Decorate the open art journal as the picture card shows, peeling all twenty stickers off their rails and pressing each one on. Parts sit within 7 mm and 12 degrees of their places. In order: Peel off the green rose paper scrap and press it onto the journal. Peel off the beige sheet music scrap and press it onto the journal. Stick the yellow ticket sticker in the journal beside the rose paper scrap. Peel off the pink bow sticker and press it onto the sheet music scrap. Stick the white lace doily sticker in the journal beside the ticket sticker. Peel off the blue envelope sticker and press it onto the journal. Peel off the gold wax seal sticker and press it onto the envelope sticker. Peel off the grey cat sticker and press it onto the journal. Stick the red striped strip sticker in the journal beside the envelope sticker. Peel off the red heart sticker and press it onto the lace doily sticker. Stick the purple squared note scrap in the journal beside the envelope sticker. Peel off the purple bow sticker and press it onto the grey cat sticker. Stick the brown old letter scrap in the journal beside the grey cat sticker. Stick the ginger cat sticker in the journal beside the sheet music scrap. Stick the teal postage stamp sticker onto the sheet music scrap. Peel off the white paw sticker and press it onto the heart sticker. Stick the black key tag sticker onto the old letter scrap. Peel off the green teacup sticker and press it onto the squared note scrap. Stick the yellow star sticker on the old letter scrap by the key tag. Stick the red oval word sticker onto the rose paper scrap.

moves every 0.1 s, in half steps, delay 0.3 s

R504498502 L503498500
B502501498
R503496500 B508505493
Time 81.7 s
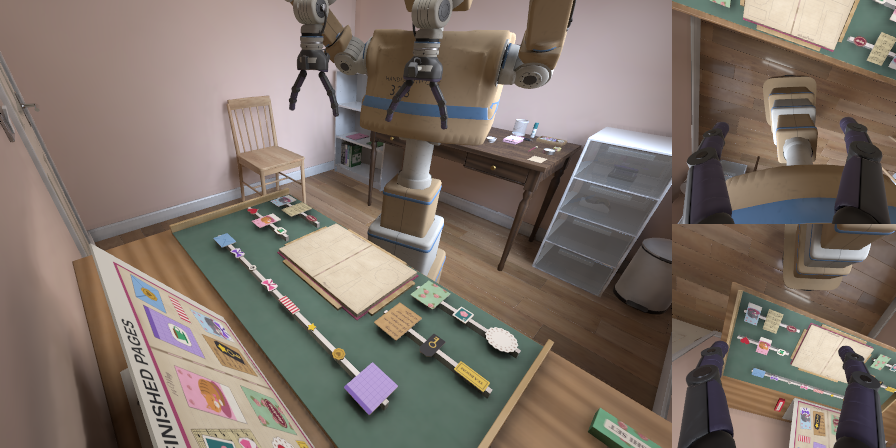C531 R486540484500600500587500451126t500426646i500574647e467459535 L555541461500600500413500549126t500575646i500426647e608456448

B516511485
B524516477
B530520471
B536523466
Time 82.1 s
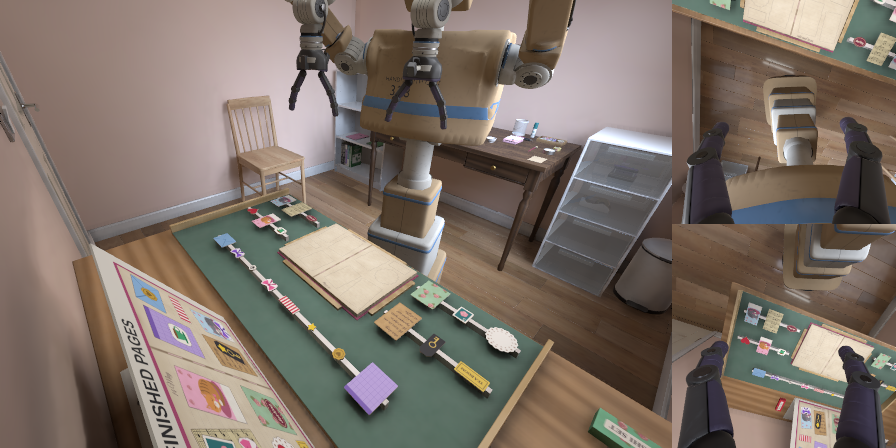C531 R486539484501600499587499450126t500426646i500574647e467459535 L554541460500600500413500550126t500575646i500426647e608456446

B541527461
B544528459
B546529457
B545529458
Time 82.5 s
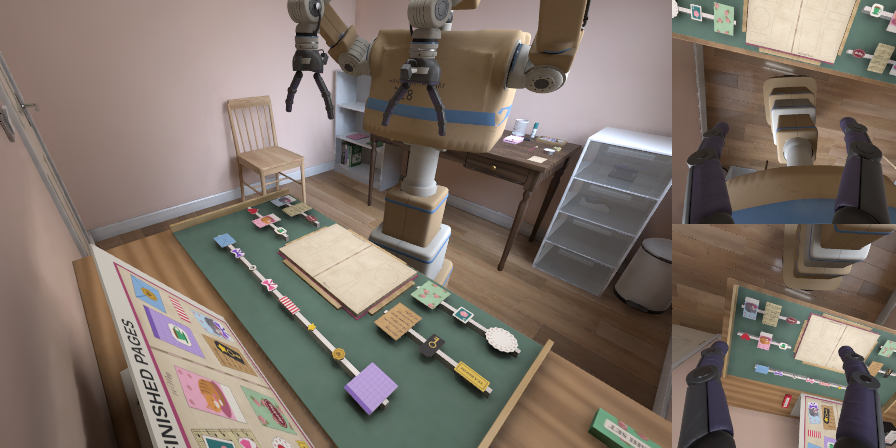C531 R483540475500600500582500442126t500426646i500574647e469459529 L549541445500600500418500557126t500575646i500426647e602456430

B544528459
B540525463
B535522467
B528518474
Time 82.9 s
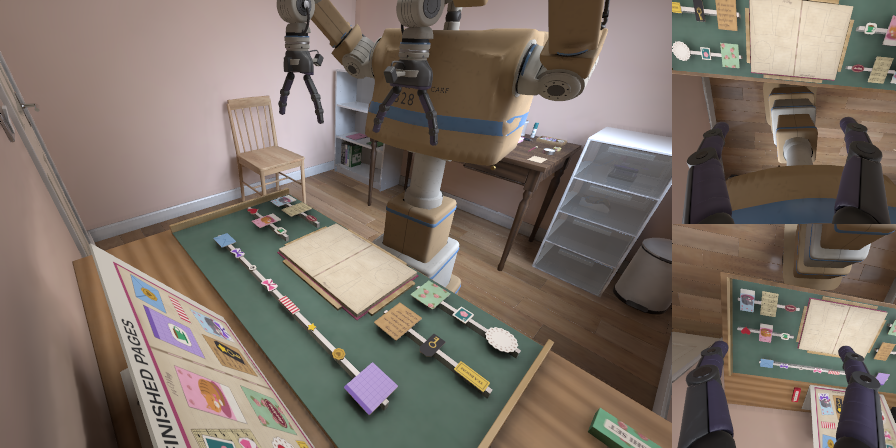C531 R478540464500600500573500432126t500426646i500574647e471459519 L539541426500600500426500568126t500575646i500426647e588456401

B521514481
B513509488
hold
hold
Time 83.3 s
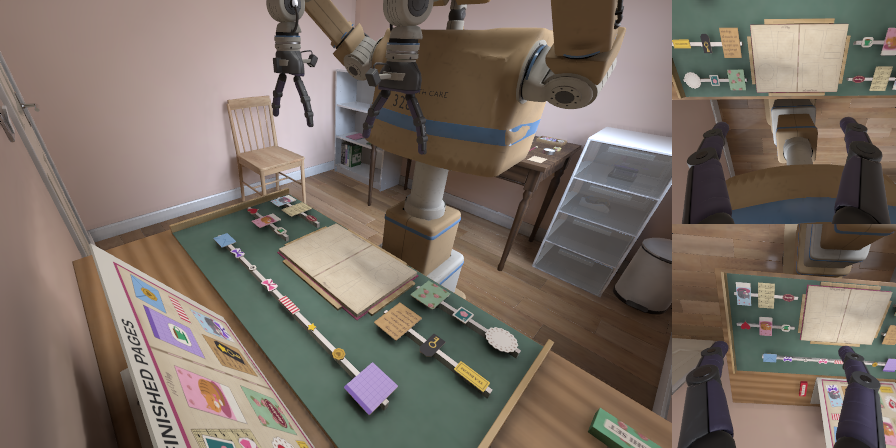C531 R474540458500600500568500426126t500426646i500574647e471459513 L531541414500600501432500573126t500575646i500426647e579456386

hold
hold
hold
hold
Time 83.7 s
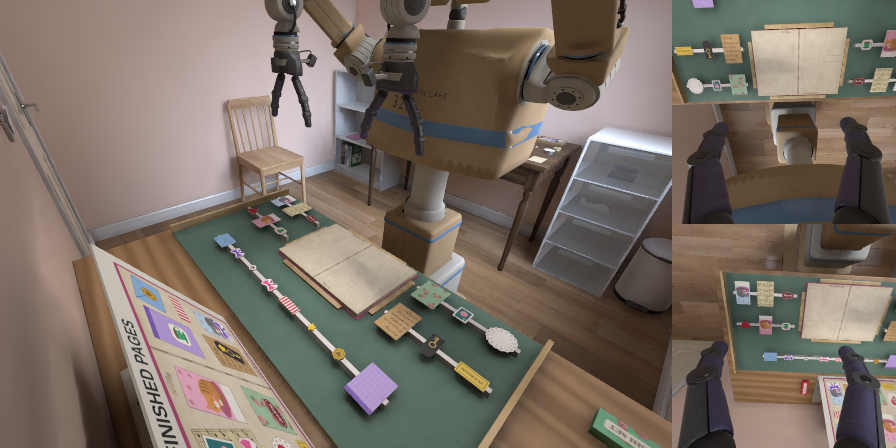C531 R473539458500600500567500426126t500426646i500574647e471459513 L531541414500600500433500574126t500575646i500426647e578456384

L504498499
hold
hold
hold
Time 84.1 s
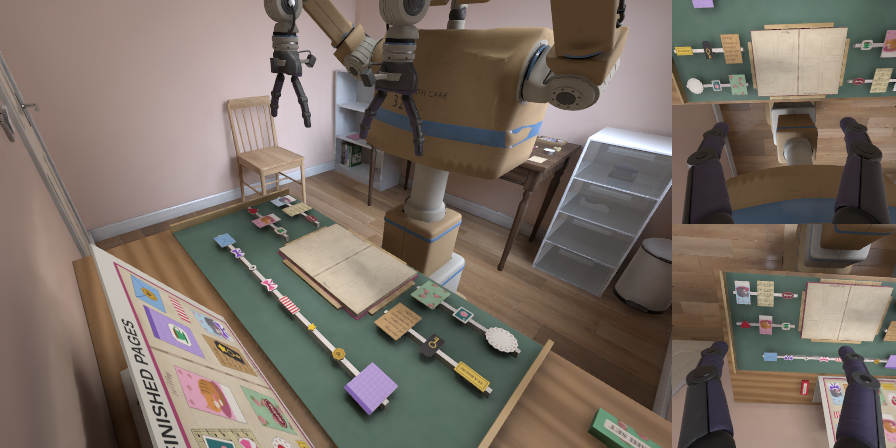C531 R473540457500600500567500426126t500426646i500574647e471459512 L531541414500600500433500574126t500575646i500426647e577456384

hold
R503504500e491516494 L503504500
R504516499e478542491 L503516500e491530492
R504532499e470568487 L503532500e488552487
R503544500e470580487 L503544500e486562485
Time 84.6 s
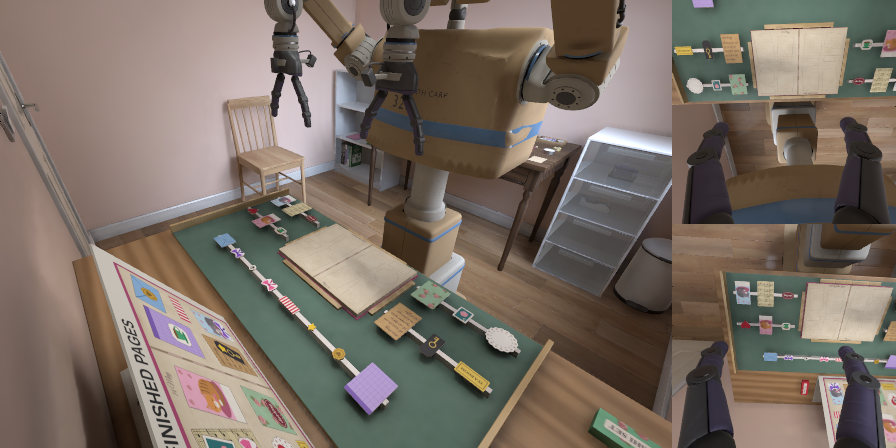C531 R473540458500600500567500426126t500426646i500574647e471459512 L531541414500600500433500574126t500575646i500426647e577456385

R503556500e476578488 L504556499e484568485
R503552500e488560491 L504552499e486562488
R504544499e496548495 L506544501e490556493
R506538501e499544496 L504540502e491552494
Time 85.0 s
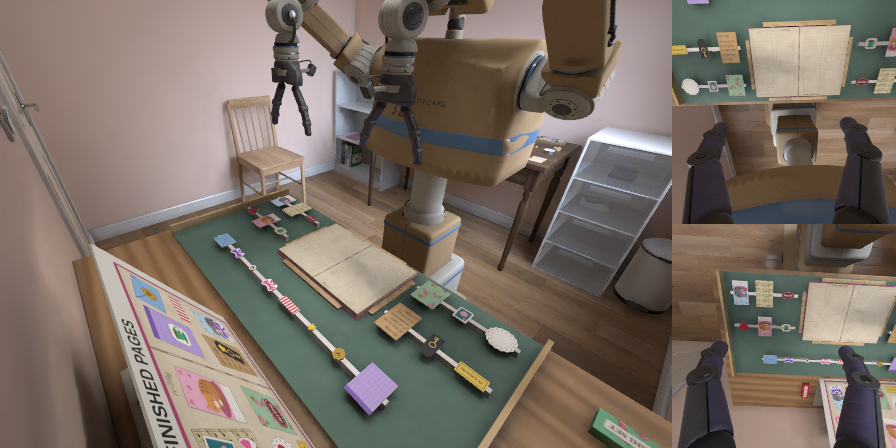C531 R473546457500600500567499426126t500426646i500574647e466471511 L531548414500600501433500574126t500575646i500426647e575465382

R506538501e498544497 L504540502e491554494
R503540500e498544497 L503540500e490554493
R503538500e499542496 L503538500e491554492
R503528500e503538498 L504530499e494550495
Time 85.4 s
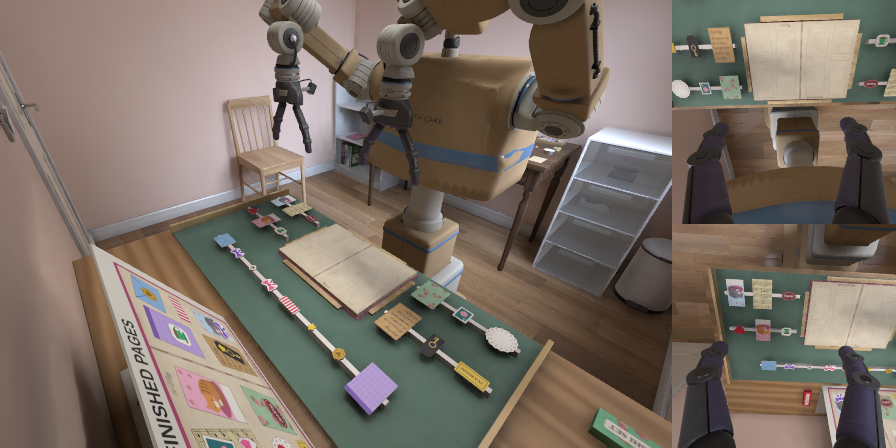C531 R473557457500600500567500426126t500426646i500574647e464482510 L531558414500600500433500574126t500575646i500426647e573477380

R504512499e503522498 Le495534496
L503502500
hold
hold
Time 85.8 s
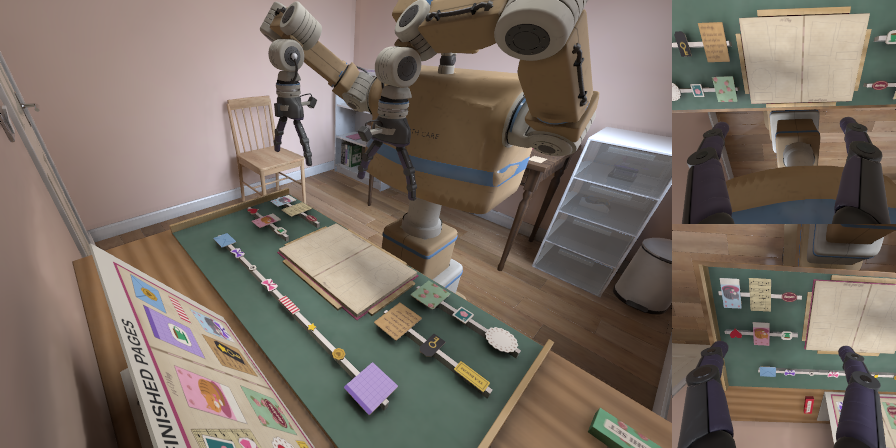C531 R473565458500600500567500426126t500426646i500574647e464491510 L531566414500600500433500574126t500575646i500426647e572488379

hold
R502508506497490500500t500503500i500497500e498502511 L510508490503490500500t500497500i500504500e509502486
R501516512493478500500t500512500i500488500e499500528 L517516482507478500500t500488500i500512500e520504473
R502524516490470503500e500500540 L522524476510470500500t500488500i500512500e528504461
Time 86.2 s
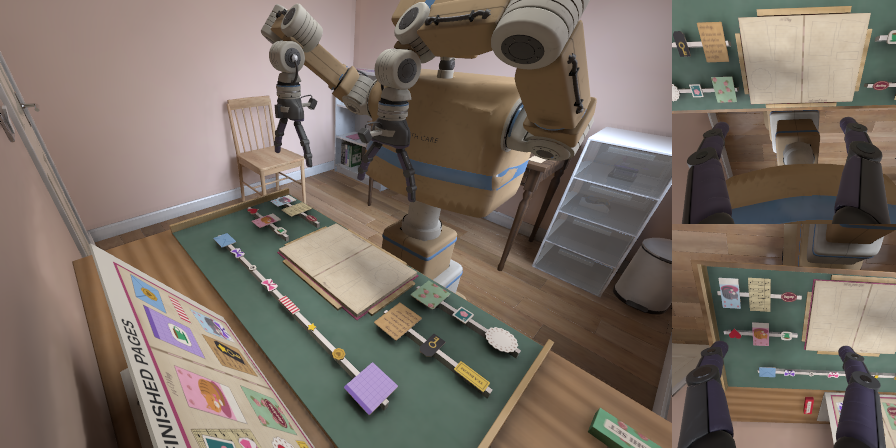C531 R473565457500600500567500426126t500426646i500574647e464492510 L531567414500600500433500574126t500575646i500426647e571489379

R502528519488466501500t500510500i500489500e500502543 L524528472510466500500t500490500i500511500e531512454
R502530519488462501500t500507500i500491500e492512543 L526528471512464499500t500493500i500511500
R500530520488462501500t500506500i500496500e486524541 L526528471513464500500t500494500i500511500
R500530520488464501500t500505500i500496500 L523530470513462500500t500495500i500510500
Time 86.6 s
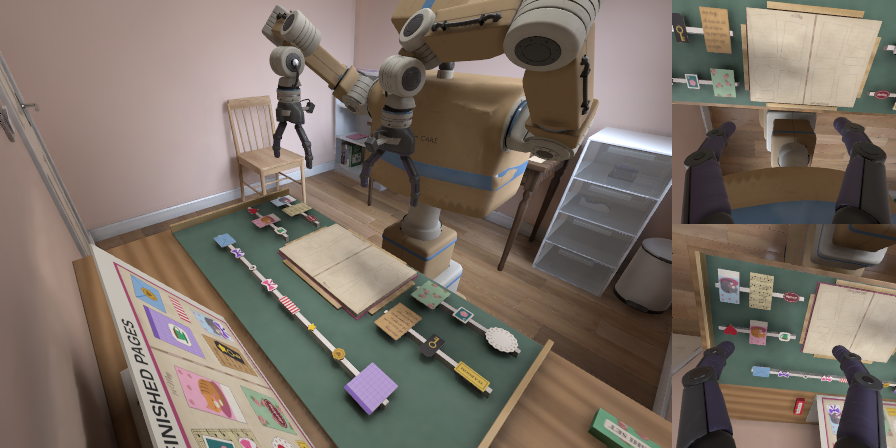C531 R473569460500600495578497438109t500437646i500562647e464491518 L534571410500600505422497562109t500563646i500438647e577490371

R502530519488464501500t500498500i500493500 L524530472512462499500t500494500i500504500
R500530520488464501500t500511501i500473499 L526530471512464499500t500493500i500503500
R500530520488462501500t500501500i500495500 L527530470512464499500t500495501i500514500
R500530520488462501500i500506499 L526530471512464499500t500500499i500501500
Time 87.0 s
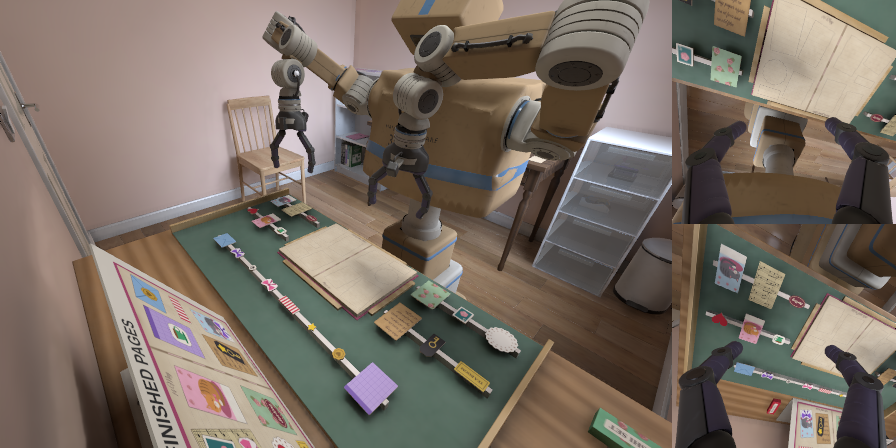C531 R472575463502599487591493458097t500444646i500557647e462495525 L538577405498599513409493541091t500556646i500448647e581496363

R500532520488462501500 L526530471512462499500t500499500
R500532520488464501500t500498499 L526530471512462499500t500499499
R500530520488464501500 L526530471510464500500
R499530518488464501500 L524530472510464500500
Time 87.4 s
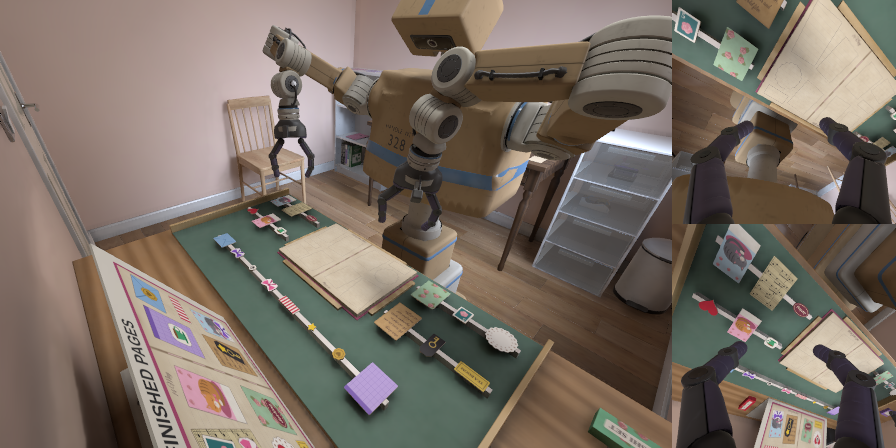C531 R472583467506598479599491488087t500446647i500549647e459506536 L543584398494598521401491512078t500551646i500456647e592506351

R500532520488462501500 L526532471512462499500
R500530520488462501500e504530529 L527530472512462499500
R499530518488462501500e503534528 L527530472512462499500
R497530520490462503500e500540527 L526530471510464500500
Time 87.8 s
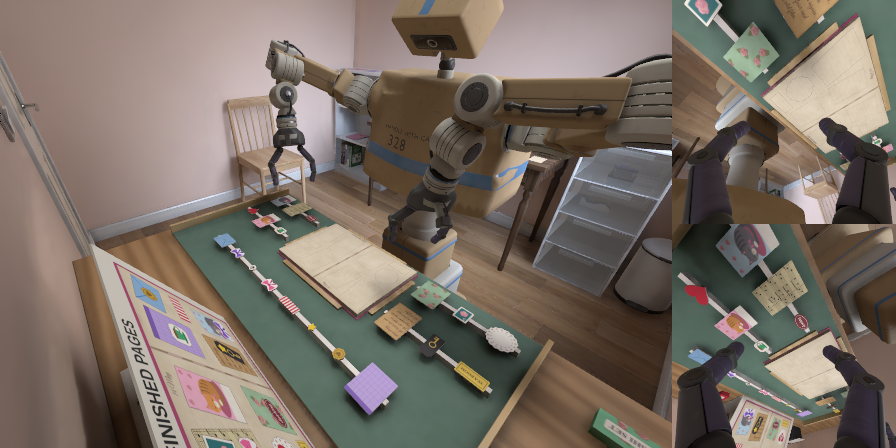C531 R471589471512596474599491512093t500445646i500554646e458513542 L547590393488596526401491488081t500550646i500451647e600512346

R499532518490464503500 L524530472510464500500
R499532518488464501500 L524530472512464499500
R499530518488464501500 L524530472512464499500
R499526518488466501500 L524526475510466500500
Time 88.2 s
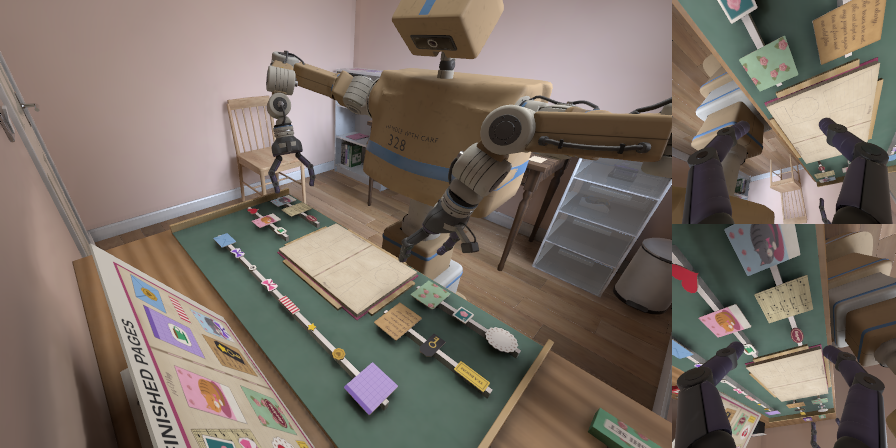C531 R471596474519594470592494539093t500445646i500554646e459520549 L552597387482594530408494462081t500549646i500451647e612520342

R501520514491474502500 L520520480507474500500
R500512510496484501500 L512512489504484499500
R501504504498494501500 L505502496
hold
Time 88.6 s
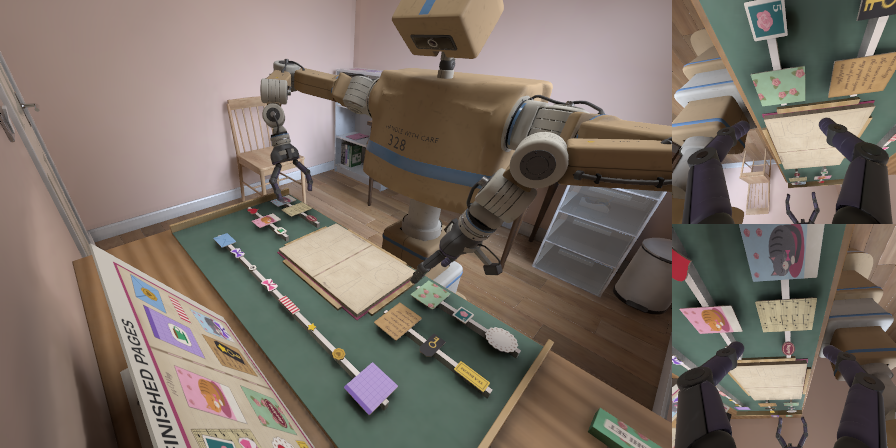C531 R470603478526591469579498561093t500445646i500554646e460526553 L556603382474591532421499439081t500549646i500451647e624527341

R503496500
hold
L501498502
R503496500
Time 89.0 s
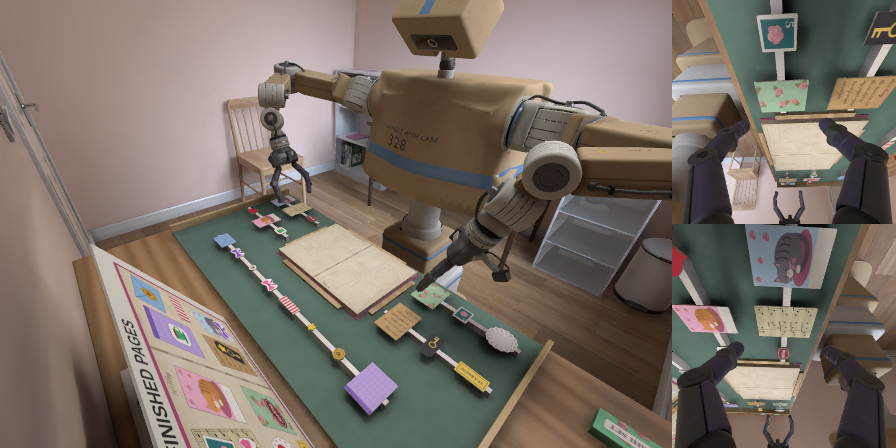C531 R470605479528591468575500566093t500445646i500554646e460527553 L557604380472591532425500434081t500549646i500451647e627529341

R503494500 L502496503
hold
hold
hold
hold
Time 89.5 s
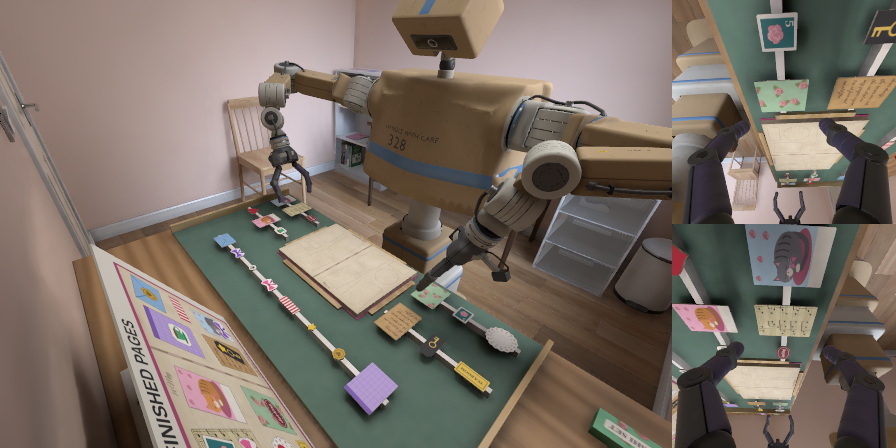C531 R470604479528591468575500566093t500445646i500554646e460527553 L557604380472591532425500434081t500549646i500451647e627528341

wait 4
R503526500 L503528500
R504554499 L504556499
R504562499 L504562499
R503550500e492522489 L503548500
R502532503e496522495 L501532502
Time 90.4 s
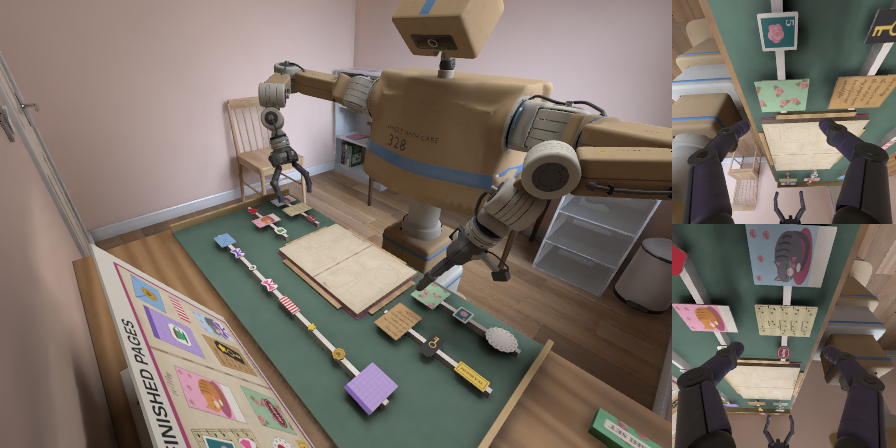C531 R470606479528591468575500566093t500445646i500554646e460528553 L558606381472591532425500434081t500550646i500451647e627529341

R502518503e499514496 L501520502500500503500
R501510502e498508497 L501510502
R503506500 L503506500
hold
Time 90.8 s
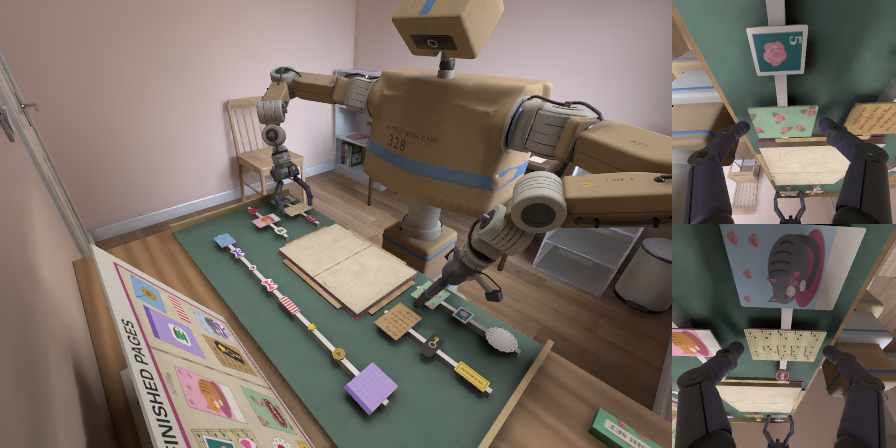C531 R471617479528591469575500566093t500445646i500554646e458532551 L558617380473591532425501434081t500550646i500451647e625535340

hold
R501500502
hold
R503500500
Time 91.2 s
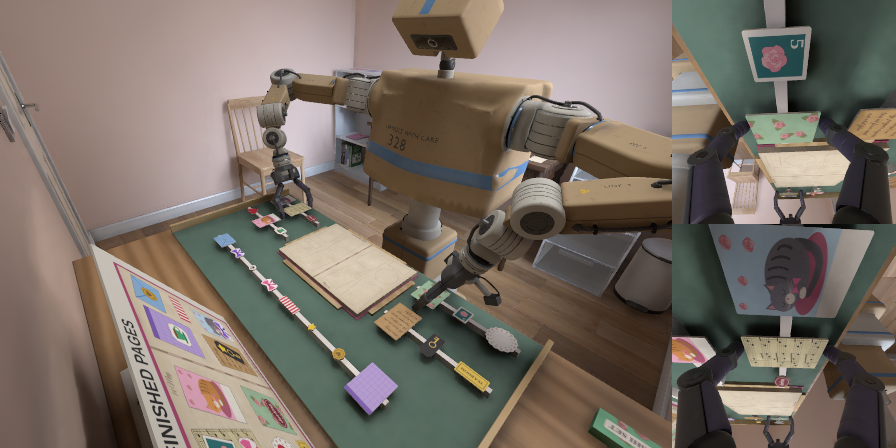C531 R471619479528591469575500566093t500445646i500554646e458533551 L558619381472590532425500434081t500550646i500451647e625536340

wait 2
Ri500501501
Li500500499
R501490502 L503492500
R501482502 L503484500
hold
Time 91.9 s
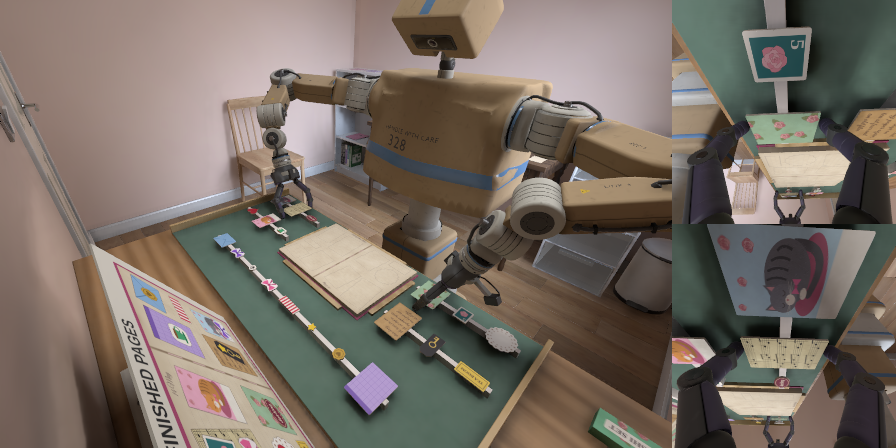C531 R471619479528591469575500566093t500445646i500555646e458533550 L558619380472590532425500434081t500550646i500451647e625536340

Ri500499500
Li500500501
hold
Rt500505500i500496500 Lt500495500i500506500
